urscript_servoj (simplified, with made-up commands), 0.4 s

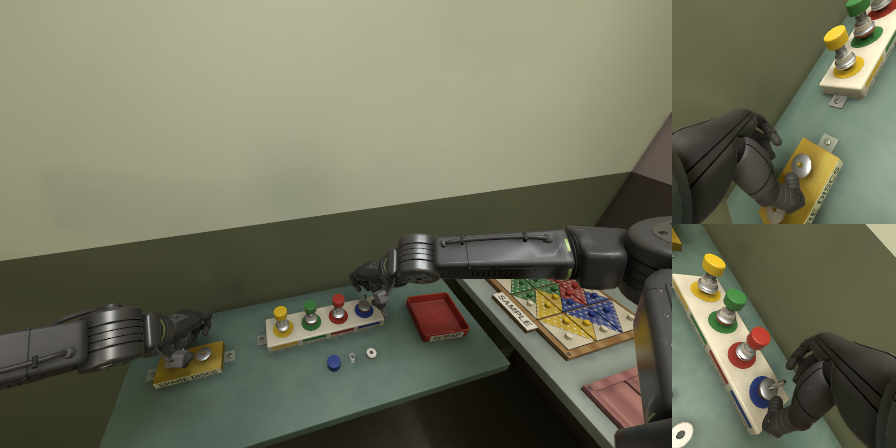R joints 100 60 -116 118 58 -45 49, 506 -197 845, -1 0 -100, 92 39 -1, 23, tips 14 14 91, 14 64 92, 5 37 62, -8 34 56, -18 33 50. L joints 103 51 -126 118 48 -41 66, 502 160 817, 0 0 -100, -92 40 0, 24, tips 13 -14 91, 13 -65 92, 5 -37 63, -8 -34 56, -18 -32 50. Torso joints 632. Base. Camera 139 -24 1320, 80 -22 -56, -27 -96 0
right: servoj([1.7497, 1.0511, -2.0166, 2.0574, 1.0207, -0.7849, 0.8621])
right: rq_move(181)
right: set_thumb([0.014, 0.014, 0.091])
right: set_index([0.014, 0.064, 0.092])
right: set_middle([0.005, 0.037, 0.062])
right: set_ring([-0.008, 0.034, 0.056])
right: set_little([-0.018, 0.033, 0.050])
left: servoj([1.8062, 0.8887, -2.1915, 2.0554, 0.8392, -0.7193, 1.1458])
left: rq_move(181)
left: set_thumb([0.013, -0.014, 0.091])
left: set_index([0.013, -0.065, 0.092])
left: set_middle([0.005, -0.037, 0.063])
left: set_ring([-0.008, -0.034, 0.056])
left: set_little([-0.018, -0.032, 0.050])
set_torso([0.632])
set_base([0.000, 0.000, 0.0000])

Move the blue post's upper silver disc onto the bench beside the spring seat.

right: servoj([1.6291, 1.0048, -2.0196, 1.9606, 0.9092, -0.7013, 0.9024])
right: rq_move(179)
right: set_ring([-0.008, 0.034, 0.055])
right: set_little([-0.017, 0.033, 0.050])
left: servoj([1.8063, 0.8895, -2.1915, 2.0564, 0.8389, -0.7192, 1.1459])
left: rq_move(182)
left: set_thumb([0.013, -0.015, 0.090])
left: set_index([0.013, -0.064, 0.092])
set_base([0.000, 0.000, -0.0001])
